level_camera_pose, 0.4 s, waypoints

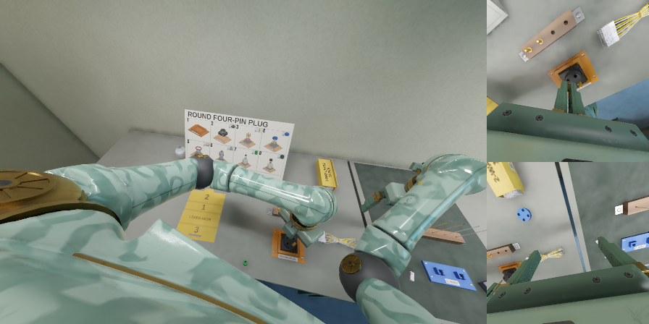R 439 485 199, -1 100 0, 97 1 -24, 110. L 150 536 153, -1 100 0, 55 0 -83, 5. Base. Head 28 50. Camera 621, 0 77 64, 100 0 0
R610621300499600500597501476110 L537634288499600500555500417005 B500500500 E500500

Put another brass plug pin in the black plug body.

R610621300500600500597500476110 L537635288500600500556500417000
